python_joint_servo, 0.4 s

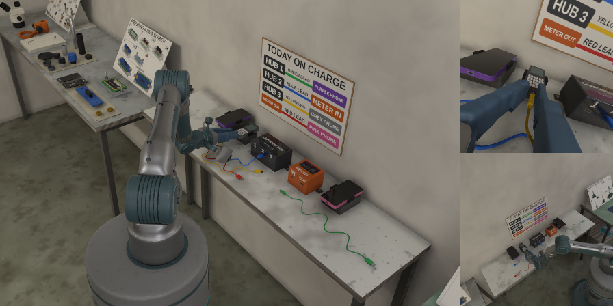R joints -65 67 90 -123 62 -23, 508 575 904, 94 24 -25, 26 -96 6, 15. Torso joints 255. Base. Camera -144 -932 2024, 31 74 -59, 93 -38 1
arm.servo_j([-1.128, 1.176, 1.578, -2.143, 1.089, -0.396])
arm.gripper.move(0.015)
torso.move(0.255)
base.move(0.000, 0.000, 0.000)

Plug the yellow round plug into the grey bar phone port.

arm.servo_j([-1.139, 1.202, 1.587, -2.183, 1.167, -0.347])
